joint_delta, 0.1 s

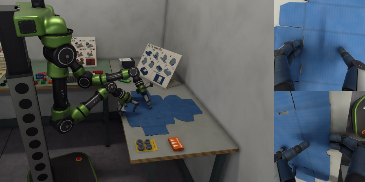R joints -20 -12 125 -31 -66 -144, 474 -152 808, 27 -7 -96, -93 25 -27, 46, tips 0 -32 130, 12 31 131, -12 31 131. L joints -24 26 80 34 -78 93, 646 -84 822, 42 -6 -90, -23 -97 -4, 100, tips 0 59 146, 12 -58 147, -12 -58 147. Torso joints 540. Base. Camera -28 -1275 1613, 39 80 -46, 91 -42 4

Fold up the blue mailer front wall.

R504505496502502497498t500500500i500499500m500497500 L498500469497516489497t500499500i500503501m500505501 T499 B500500500
